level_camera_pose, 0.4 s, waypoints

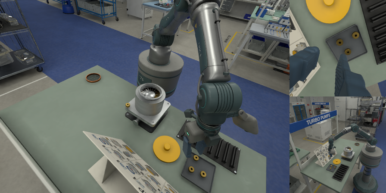R 237 455 217, 15 99 -7, 96 -13 25, 32. Base. Camera 647, 7 69 72, 100 -10 0
R559614304515599493596487525032 B500500500

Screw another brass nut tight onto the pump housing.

R582648298512599506592487536032
